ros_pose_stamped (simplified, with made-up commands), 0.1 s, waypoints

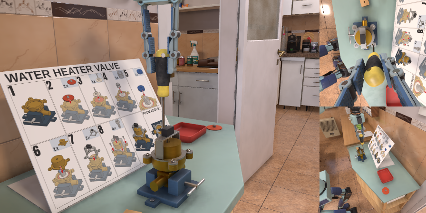R 496 196 1113, 0 0 -100, 100 9 0, 33. Base. Camera 239 718 1157, 44 -87 -23, -90 -44 -3
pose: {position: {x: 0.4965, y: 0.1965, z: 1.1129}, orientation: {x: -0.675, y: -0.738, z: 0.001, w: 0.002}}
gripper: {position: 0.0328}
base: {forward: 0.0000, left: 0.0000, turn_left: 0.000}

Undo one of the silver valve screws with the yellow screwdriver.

pose: {position: {x: 0.5004, y: 0.1963, z: 1.1136}, orientation: {x: -0.939, y: -0.344, z: 0.001, w: -0.001}}
gripper: {position: 0.0234}
base: {forward: 0.0004, left: -0.0003, turn_left: 0.000}
